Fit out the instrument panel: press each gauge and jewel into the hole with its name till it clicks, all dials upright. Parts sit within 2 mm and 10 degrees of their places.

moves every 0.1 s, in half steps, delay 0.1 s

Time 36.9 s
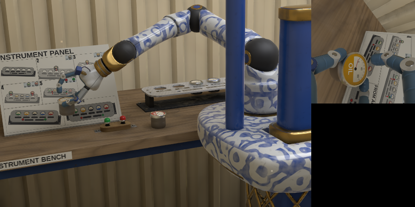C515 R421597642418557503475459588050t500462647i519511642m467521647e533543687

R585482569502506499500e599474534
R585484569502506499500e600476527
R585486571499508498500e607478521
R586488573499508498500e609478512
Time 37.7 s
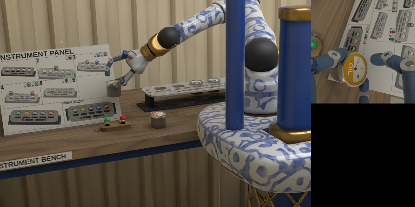C515 R458592672419557512484459590050t500462647i519511642m467521647e578534696

R583496574499506498500e601478471
R582496577499508498500e595474463
R582498577500508500500
R579500576502508499500m511483495
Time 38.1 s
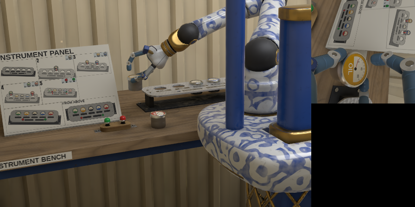C515 R476591689420557516489459591050t500462647i519511642m467521647e601529690

R578502579502510499500
R576504579500510500500
R576506579500510500500
R573506581499510498500
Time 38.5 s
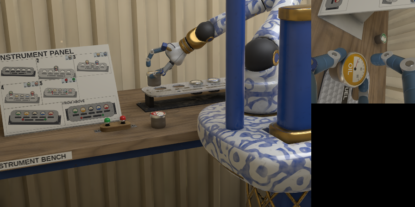C515 R495592708421557523497459591051t500462647i519511642m466520647e615519676

R572508584499510498500
R569508583502510499500
R561510575502510499500e490480487
R550512565500508500500
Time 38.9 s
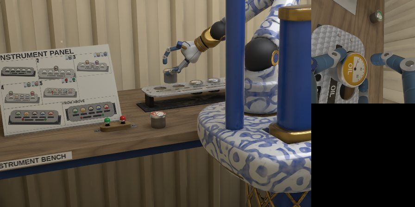C515 R510594726423557528503459591051t500462647i519511642m466520647e614512671

R532510545500506500500
R519508527
R509504511501504497500
hold
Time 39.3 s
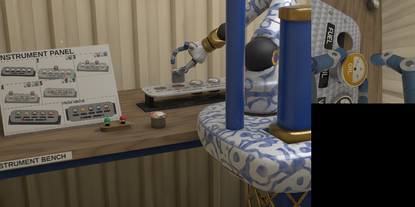C515 R515596733423557530505459591051t500462647i519511642m466520647e613511671

hold
R499506516
R497516532
R498518529501500502500
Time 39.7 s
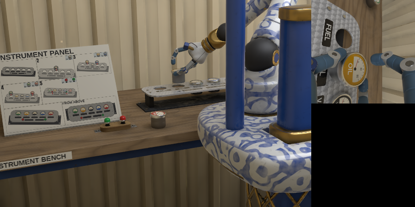C515 R515597735424557531506459591051t500462647i519511642m466520647e612512672

R499518518
R502514508
R499512503
R500512500
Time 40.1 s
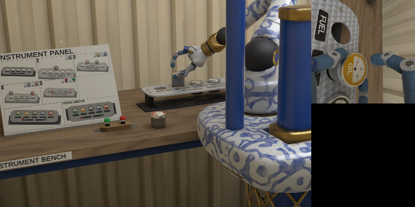C515 R515601739424557531506459591051t500462647i519511642m466520647e612517677

R502514499
R502524499
R500534500
R500534500
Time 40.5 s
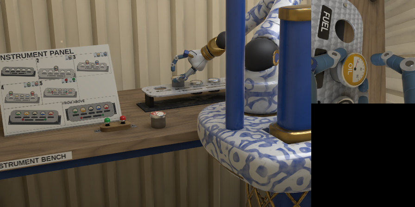C515 R515606738424557531506459591051t500462647i519511642m466520647e614521678

R500528500
R500516500
hold
hold
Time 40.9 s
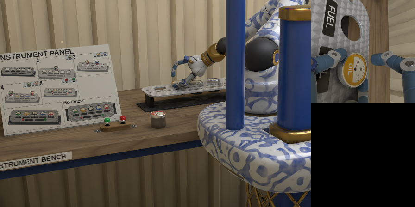C515 R515610738424557531506459591051t500462646i519511642m465521647e617528681

R500504500t500506499m507492498
Rt500499500m500499500
Ri501501500m499500500
Rt500497500i502501500m499500500
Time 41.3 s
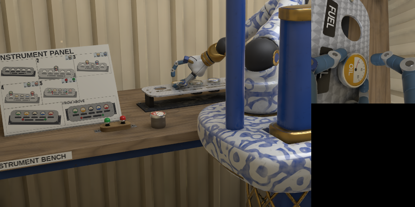C515 R515610738424557531506459591051t500463646i519511642m465522647e617527681

R501502502t500496500i503502500m498499500
R501498502t500495501m497500500
R500486500t500489501i513508503m492502500
R497472495496502502500t500488501i516509504m492503500
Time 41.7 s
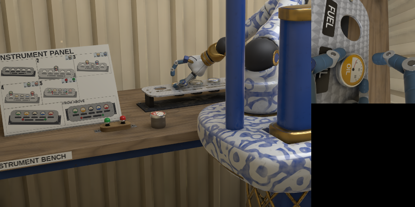C515 R515609739424557531506459591060t500458647i523514643m462523647e616526681

R492470484489508505500t500494500i515509504m496501500
R486476474483512506500t500501500i510505502m501499500
R481486469481514507500m503498500
R479498470482514508500i503501500
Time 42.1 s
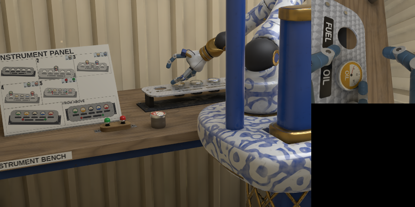C515 R513604735424557531514467594077t500452647i538522647m458524647e616522678

R490516483487508506500
R497530495496502502500i501501500
R499540498
R496544502m494499501
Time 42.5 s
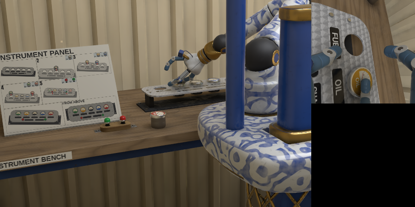C515 R511608731424557532520474594072t500454647i540523647m469526645e620529680

R493534503m486496502
Rm479495503
R489522505m475494504
Rm472493504
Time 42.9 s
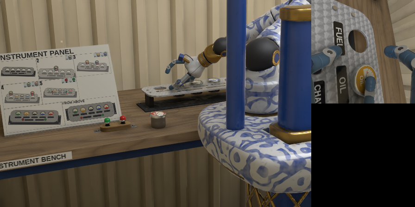C515 R512610731426558534520471594070t500454647i540523647m478529644e623535681

R489518505m468493503
R489504505t500496500i504502500m462495502
R487488506m459496501
R475466514m459497500
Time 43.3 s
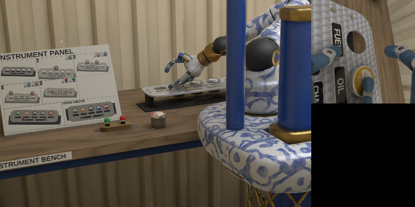C515 R511608731425558533520472594076t500451647i542524647m467525645e621531680

R459450526497498503500m463499498
R435458541500498500500m472503497
R413476551501498497500m489504498
R402488550503498497500m514499502
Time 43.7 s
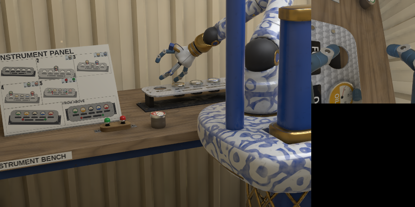C515 R500600738425558532519473594098t500450647i543525647m432524644e608519681

R398496542505500496500m522498503
R397502534506500495500m521498502
R394506529506500495500m513502501
R392510523506500495500m507502500
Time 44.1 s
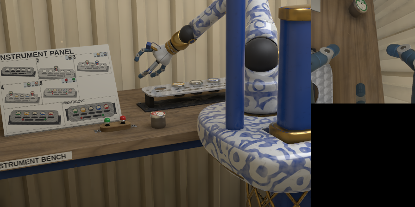C515 R476601747427560533516469594085t500450647i543525647m453523647e576517687

R391512517506500493500
R390512509506500493500
R389512503506500495500
R391516497505500496500
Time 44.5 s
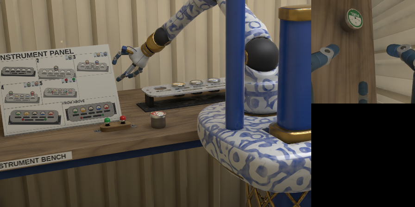C515 R453604750430562534514466593084t500450647i543525647m457525647e548520684

R393518492505500496500
R401516486505500496500
R416514486505500496500
R442512489
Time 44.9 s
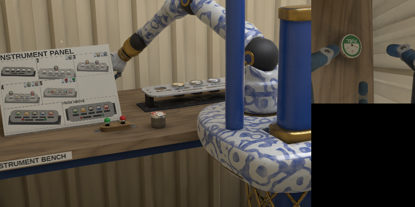C515 R432608748432564535512463592084t500450647i543525647m457525647e526529676

R466510494504500498500
R486504498
hold
hold
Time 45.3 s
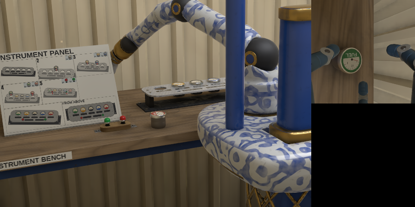C515 R427610747432564535512462592084t500450647i543525647m457525647e522532674

hold
hold
R492506506
R484514512500502500500
R480524514
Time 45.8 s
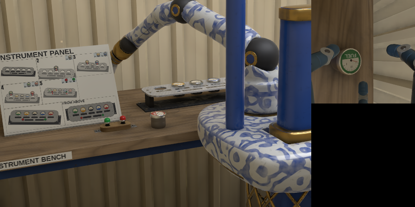C515 R426610748432564536512462592084t500450647i543525647m457525647e521533674

R481530511500502500500
R488530508
R495528503t500502500i497499500m502499500
R498518501t500508500i493496500m507496500
